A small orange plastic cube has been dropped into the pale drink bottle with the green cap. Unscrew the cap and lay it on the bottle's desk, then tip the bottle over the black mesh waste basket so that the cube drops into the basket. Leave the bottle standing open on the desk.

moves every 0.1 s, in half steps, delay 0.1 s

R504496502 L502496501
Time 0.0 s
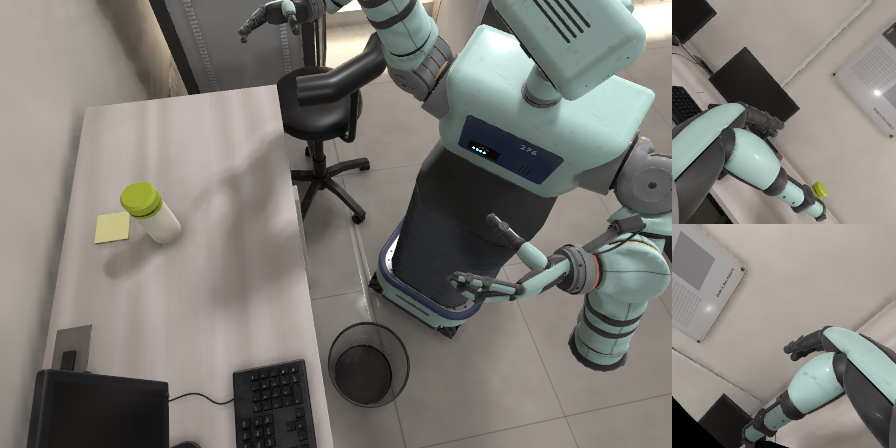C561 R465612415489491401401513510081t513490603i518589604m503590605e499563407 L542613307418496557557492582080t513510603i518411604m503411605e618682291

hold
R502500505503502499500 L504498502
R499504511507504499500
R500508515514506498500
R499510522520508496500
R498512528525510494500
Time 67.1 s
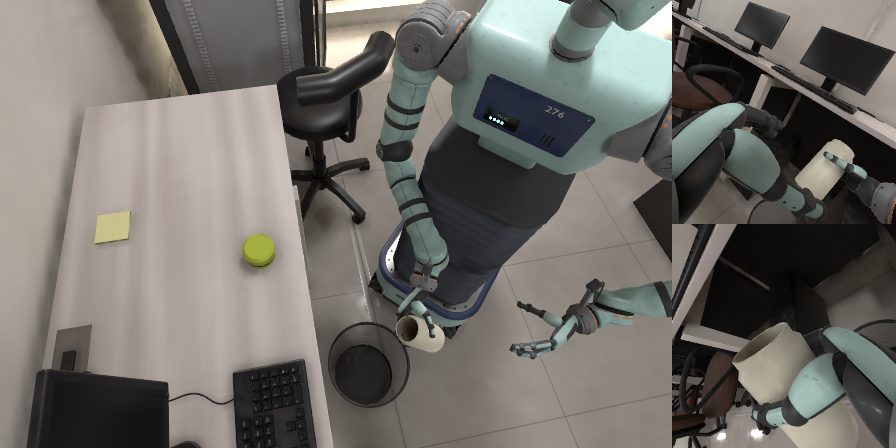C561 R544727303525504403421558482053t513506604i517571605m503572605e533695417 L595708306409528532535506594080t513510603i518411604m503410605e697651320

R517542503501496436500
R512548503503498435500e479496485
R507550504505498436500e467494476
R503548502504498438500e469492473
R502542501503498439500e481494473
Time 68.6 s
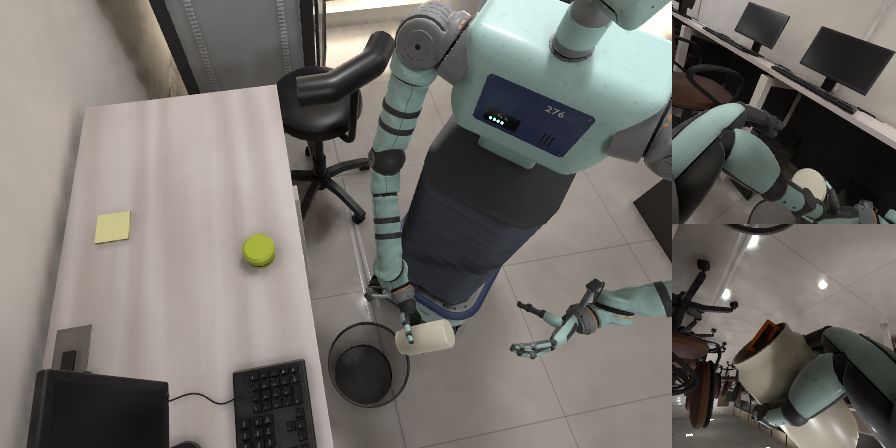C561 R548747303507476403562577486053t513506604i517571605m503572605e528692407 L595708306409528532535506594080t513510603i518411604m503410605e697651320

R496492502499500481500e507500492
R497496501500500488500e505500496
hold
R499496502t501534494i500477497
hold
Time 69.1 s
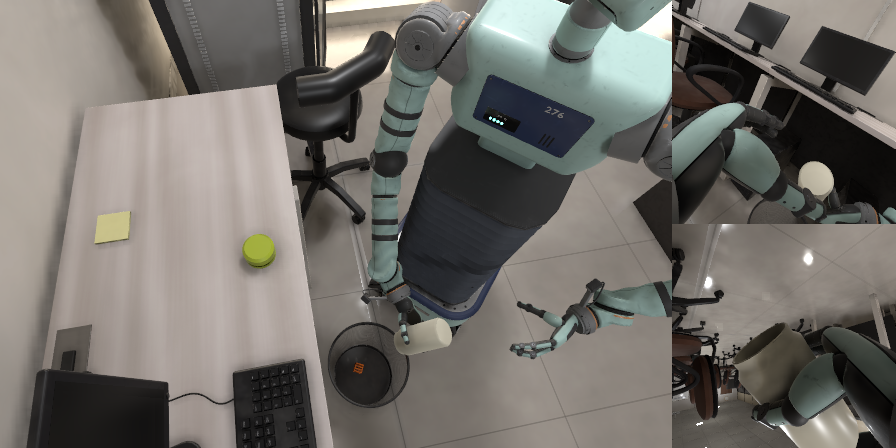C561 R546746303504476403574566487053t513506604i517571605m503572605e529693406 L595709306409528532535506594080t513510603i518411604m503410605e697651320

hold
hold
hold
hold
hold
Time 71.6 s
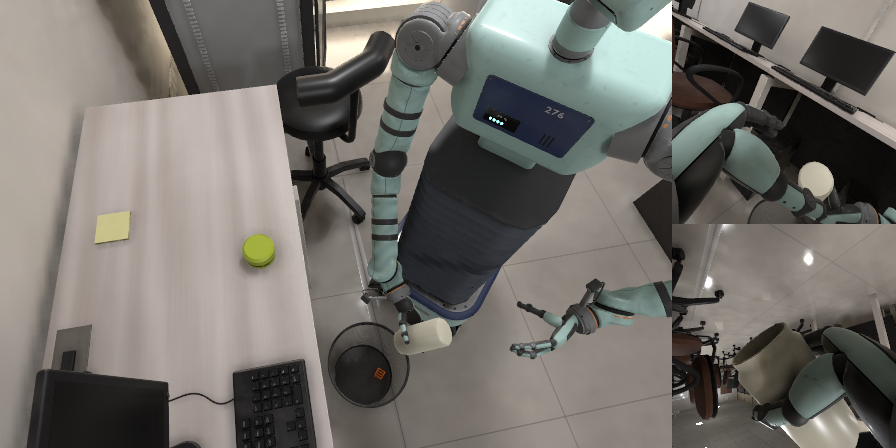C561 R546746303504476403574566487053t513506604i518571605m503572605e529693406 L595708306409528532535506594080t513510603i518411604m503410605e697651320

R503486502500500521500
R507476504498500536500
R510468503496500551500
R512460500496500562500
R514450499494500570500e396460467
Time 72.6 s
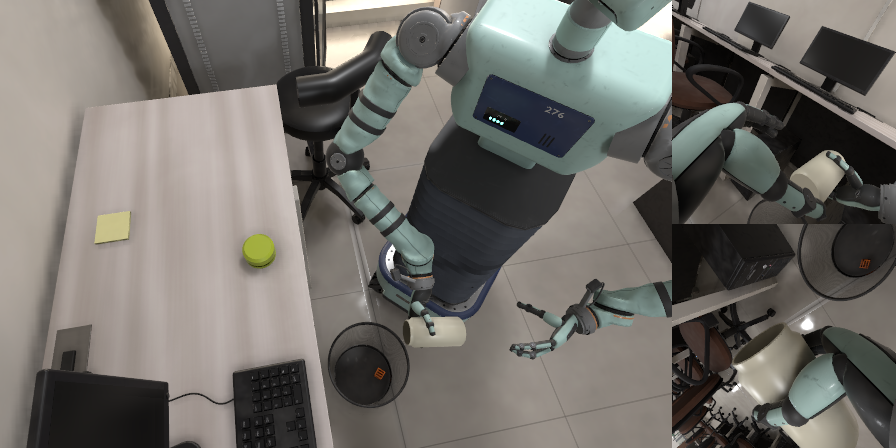C561 R549728304525487404480596482053t513506604i518571605m503572605e501680398 L595709305409528532535506594080t513510603i518411604m503410605e697651320

R441432494499506573500
R435430492498506571500e465454468
R433430491498504571500
R432428490498506571500
R431430492498506571500
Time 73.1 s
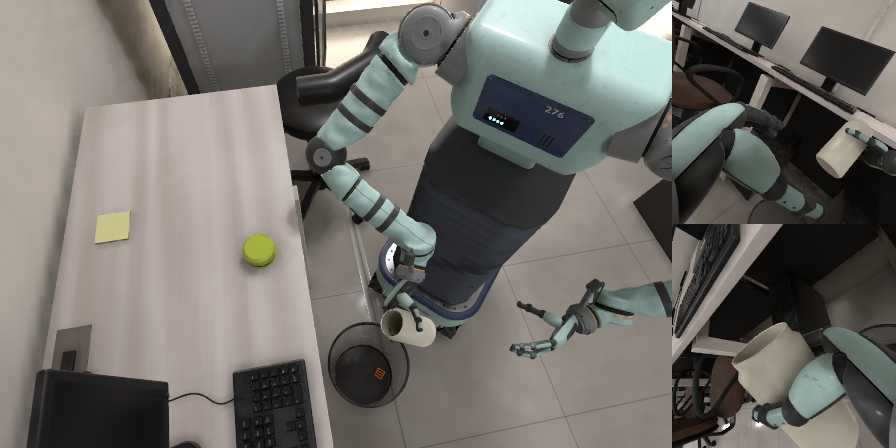C561 R534712303526503403427566483053t513506604i518571605m503572605e490667390 L595708306409528532535506594080t513510603i518411604m503410605e697651320

R432432493496506570500e475456483
R438434492497506565500e477458484
R448444493498506555500e481466489
R459458495498504543500
R476474498499502525500
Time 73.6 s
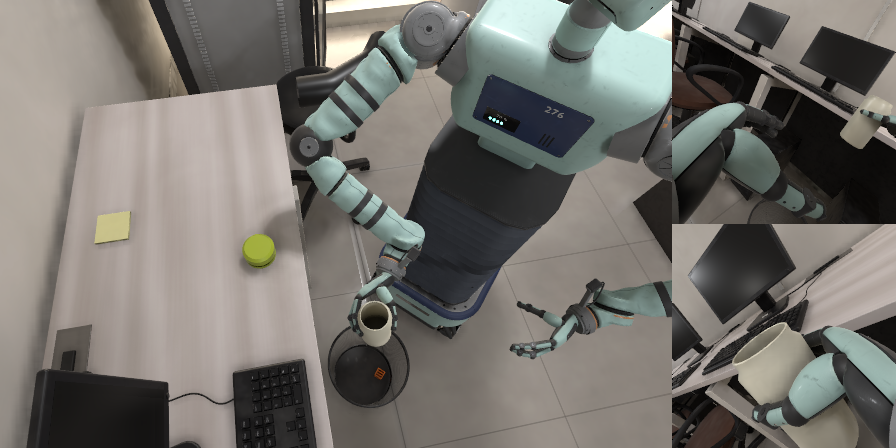C561 R515695301515516402401506486053t513506604i518571605m503572605e483656386 L595708306409528532535506594080t513510603i518411604m503410605e697651320

hold
hold
hold
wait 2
R501488503e506514522 L499488502e500496504
R501470503497500501500e515524550 L499472502497500501500e503484511
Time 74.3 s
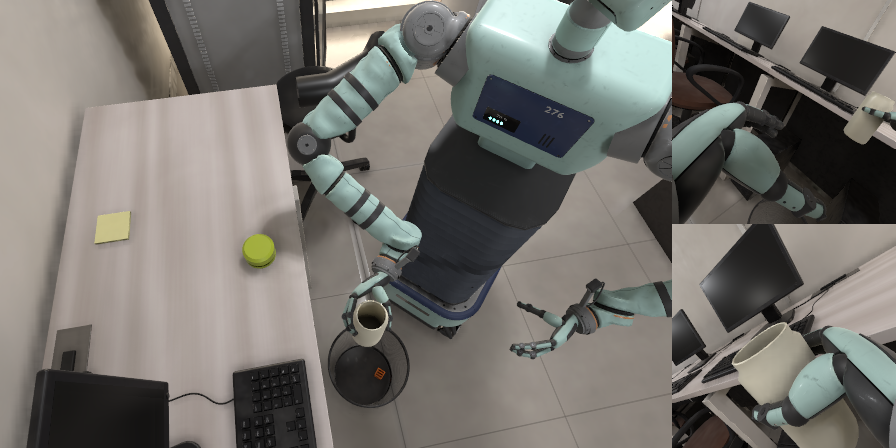C561 R513693300513517402401499487053t513506604i518571605m503572605e482654386 L595708306409528532535506594080t513510603i518411604m503410605e697651320

R500454504e525516561 L501456503e503472515
R500446504e530506559 L500448504e504464516
R500444504e531498550 L500446504e505462515
R501452503e531492539 L499452502e504464514
R499460502e530486532 L500458500e500466512
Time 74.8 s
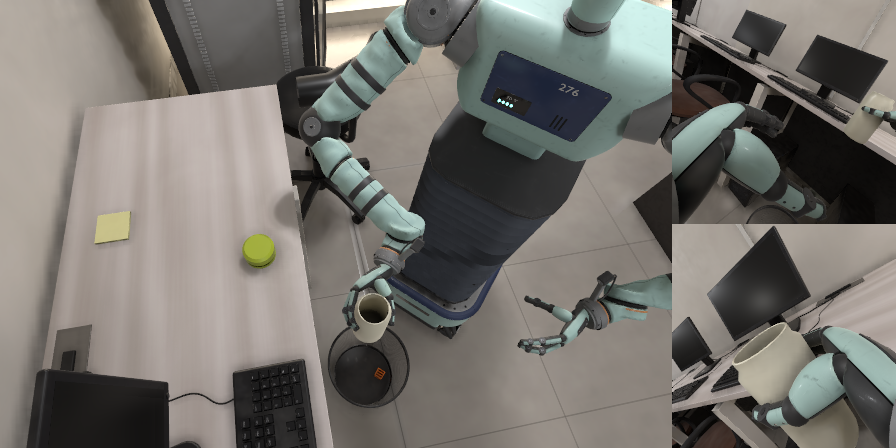C561 R514681300513516402401499487053t513506604i518571605m503572605e488657400 L595697306409528531535508594080t513510603i518411604m503410605e698643324

R499460502e531486530 L500458500e501466510
R498462503e534488529 L501460503e501468510
R501470503500500500500e538490527 L500468504e498472511
Re540498523 L500482504e495482509
Re529508517 L501494503501498498500
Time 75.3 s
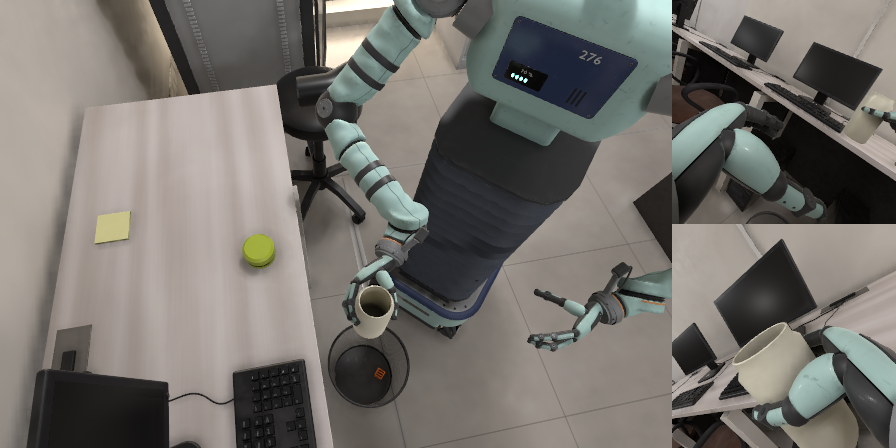C561 R513671300513516402401499487053t513506604i518571605m503572605e497653408 L595686306409528531535508594080t513510603i518411604m503410605e699633327

L500498500
hold
hold
R500494504
R500494504500500500500
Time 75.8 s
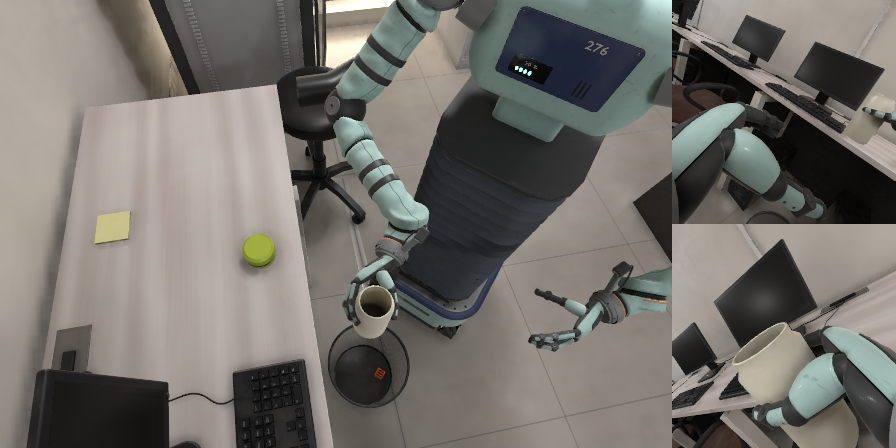C561 R513671300513516402401499487053t513506604i518571605m503572605e501654411 L595686305409529531534507594080t513510603i518411604m503410605e698633328

hold
R498496503
R488496505500502500500
R474494508500504500500
R451492516500508500500
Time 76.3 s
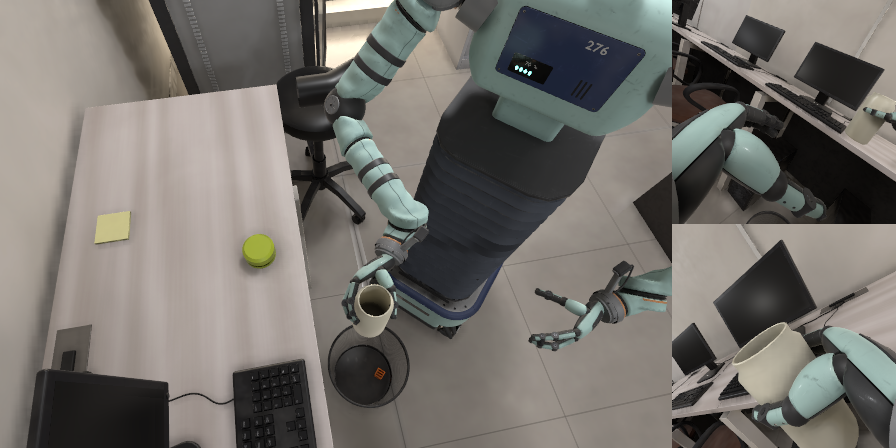C561 R513671300512516402401499487053t513506604i518571605m503572605e500654411 L595686305409529531534507594080t513510603i518411604m503410605e698633328

R432490521500512500500
R414490524500516500500
R401488528498518499500
R395488529498518499500
R395488529500518500500
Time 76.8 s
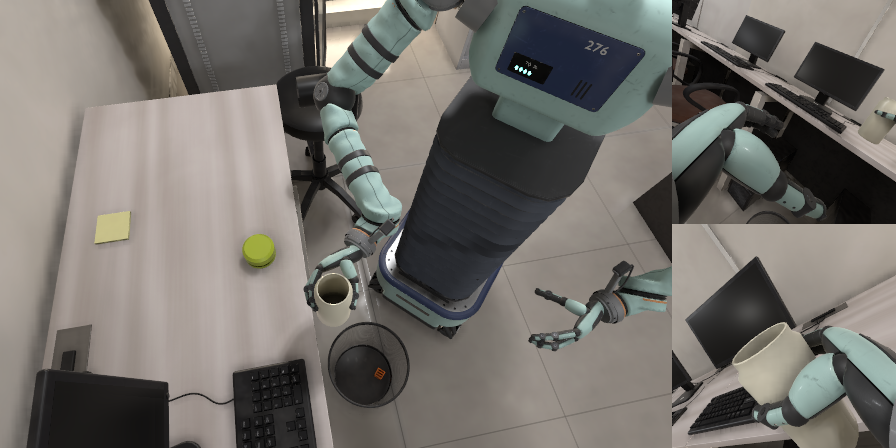C561 R492669306501516401400499499053t513506604i518571605m503572605e494650417 L595686305409529531534507594080t513510603i518411604m503410605e698633328

R395488529500518500500e469472517
R395488529500518500500e470472512
R396488527500518500500
R396488527500518500500
R398490533500520500500
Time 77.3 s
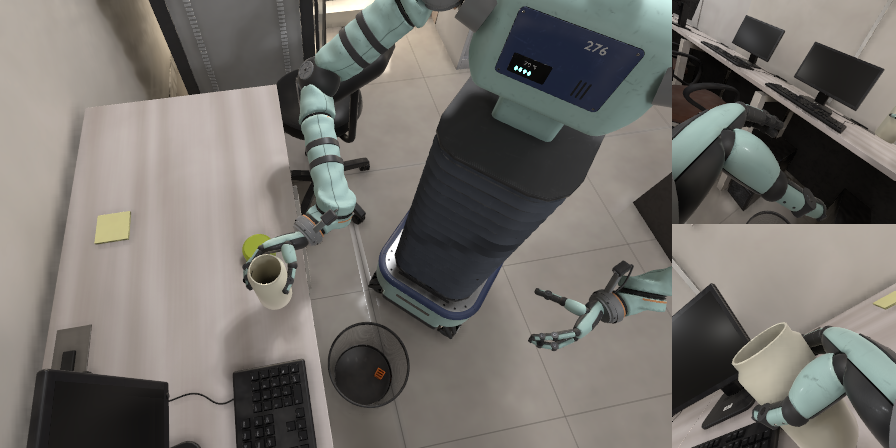C561 R465667313486516402401499514053t513506604i518571605m503572605e486644422 L595686306409529531534507594080t513510603i518411604m503410605e699633328

R401494539500520500500
R409500549500518500500
R416504557500520500500e487484518
R422508566500520500500
R426510571500520500500
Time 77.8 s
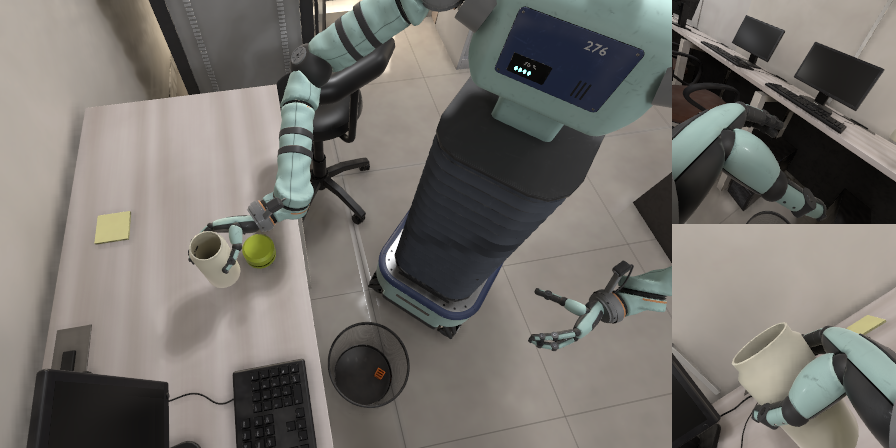C561 R435667326467516407406500533053t513506604i518571605m503572605e482639427 L595686306409529531534507594080t513510603i518411604m503410605e699633328

R427512573500520500500
R427514573500518500500
R427512573500520500500
R428514572500520500500
R430514568500518500500e496494502
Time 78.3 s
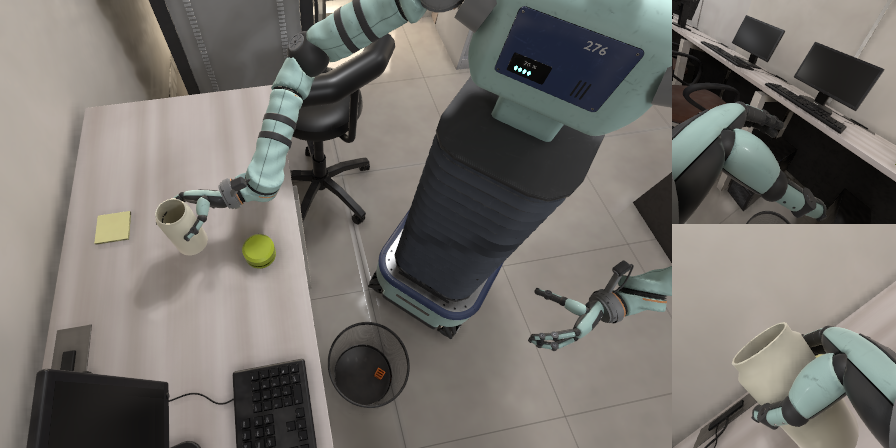C561 R413671346451516414413500549053t513506604i518571605m503572605e481637433 L595686306409529531534507594080t513510603i518411604m503410605e699633328

R438518563500516500500e496494495
R451522552500514500500
R464526537502512501500
R481528521
R495528509
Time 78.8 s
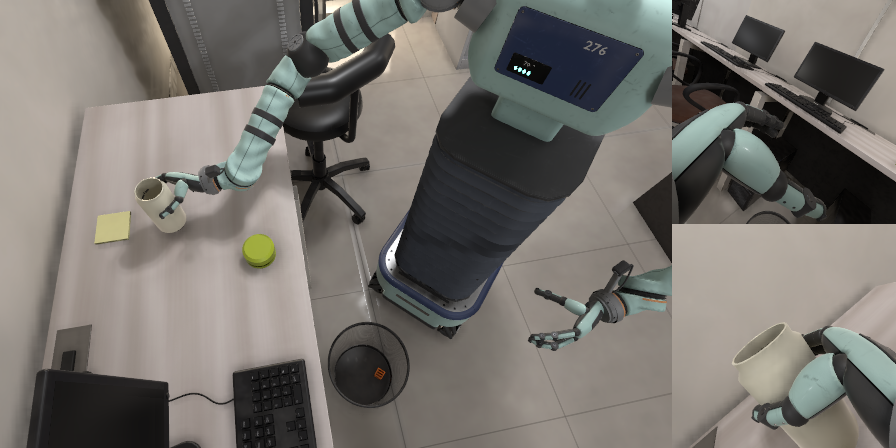C561 R397678362440516422421499561053t513506604i518571605m503572605e481638431 L595686306409529531534507594080t513510603i518411604m503410605e699633328

R502520501
R503512499
R502506501
hold
R502496501
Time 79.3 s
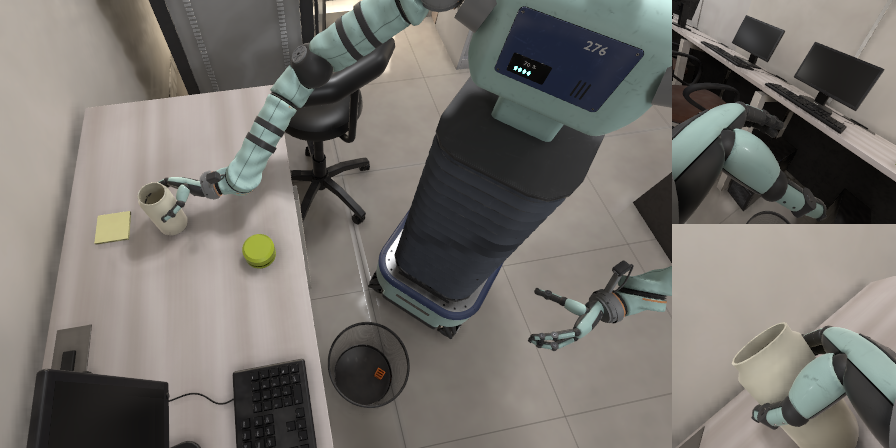C561 R396684363439516422421499562053t513506604i518571605m503572605e483640427 L595686306409529531534507594080t513510603i518411604m503410605e699633328

hold
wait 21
Rt502531495i498479497m501488498
Rt501514499i499490499m500494499
Rt500499500i501500500m499500500
Rt500499500i501501500m500501500
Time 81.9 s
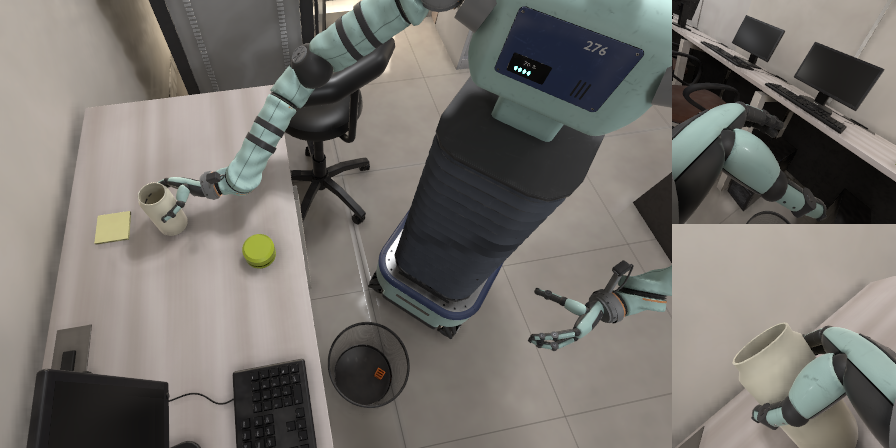C561 R396684363439516422421499562054t513505604i517572605m503572605e483640427 L595686306409529531534507594080t513510603i518411604m503410605e699633328

Rt500498500i501501500m500501500
Rt500498500i500501500m500502500
Rt500497500i500503500m500504500
Rt500491500i500509501m500509500
Rt500488500i500514500m500513500
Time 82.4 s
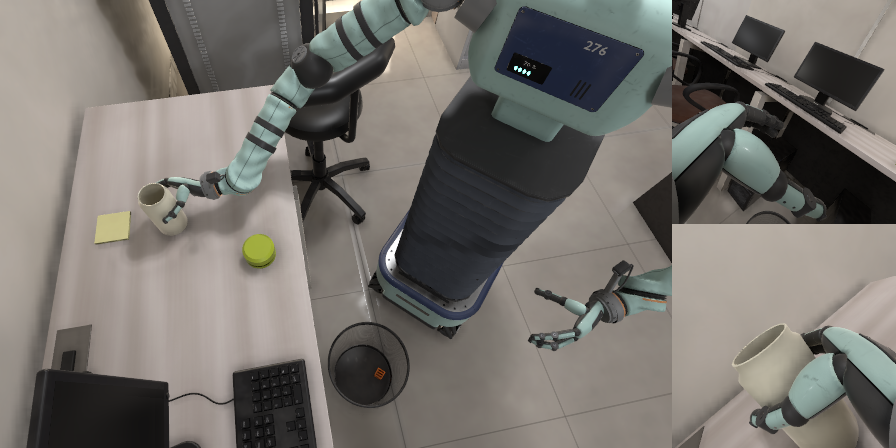C561 R396684363439516422421499562061t513502604i518575605m503575605e483640427 L595686306409529531534507594080t513510603i518411604m503410605e699633328

Rt500489499m500512500
Ri499506499
Rt500498500
hold
hold
hold
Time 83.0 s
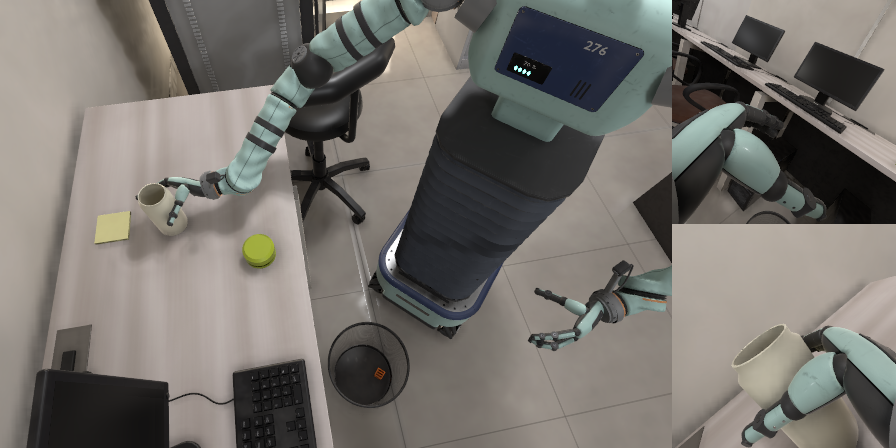C561 R396684363439516422421499562081t512489603i518589604m503590605e483640427 L595686306409529531534507594080t513510603i518411604m503410605e699633328

R506496506
R511494513
R520490525
R531488539
R538478550498500499500
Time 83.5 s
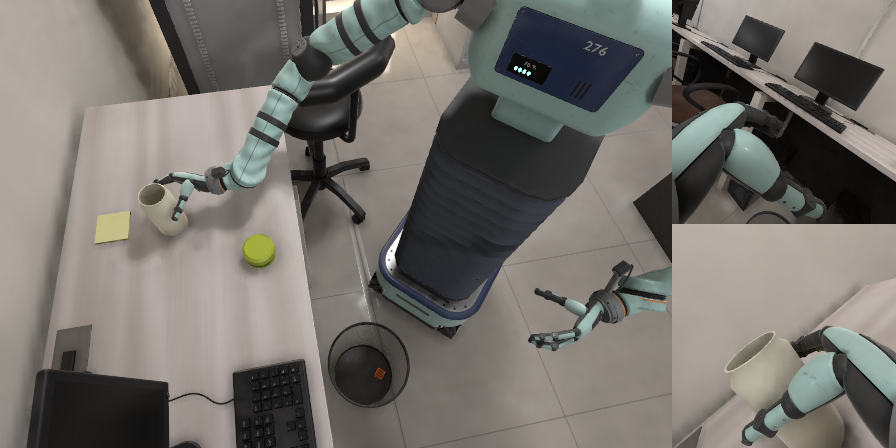C561 R400683367439516423421499562081t513490603i518589604m503590605e483640433 L595686305409529531534507594080t513510603i518411604m503410605e699633328

R543466557
R545452558e491456583
R541440552
R533442542
R527448534
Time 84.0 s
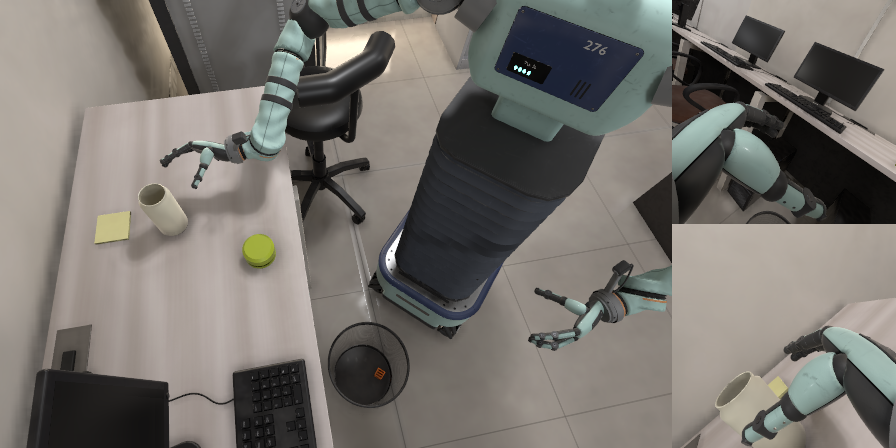C561 R411672381439517423422500562081t513489603i518589604m503590605e481630455 L595686306409529531534507594080t513510603i518411604m503410605e699633328

R518464520
R507484508
hold
hold
hold
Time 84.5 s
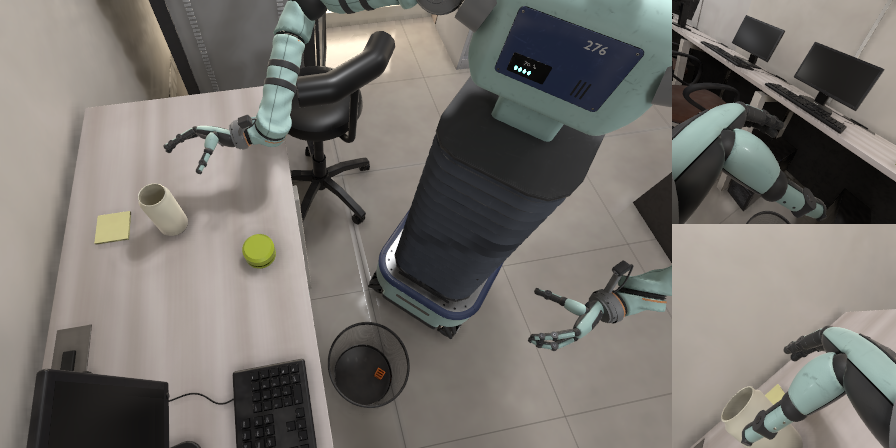C561 R414666385439516423421500562081t513489603i518589604m503590605e481624462 L595686306409529531534507594080t513510603i518411604m503410605e698633328

hold
hold
hold
hold
hold
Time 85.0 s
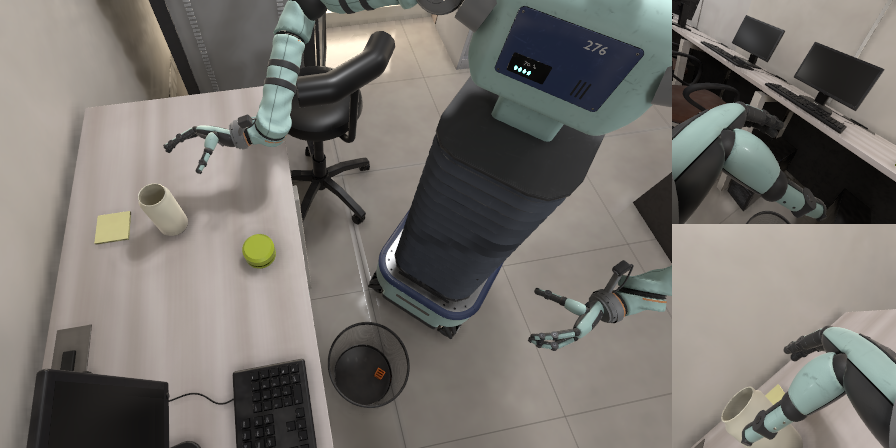C561 R414666385439516422421500562081t513489603i518589604m503590605e481624462 L595686306409529531534507594080t513510603i518411604m503410605e698633328

hold
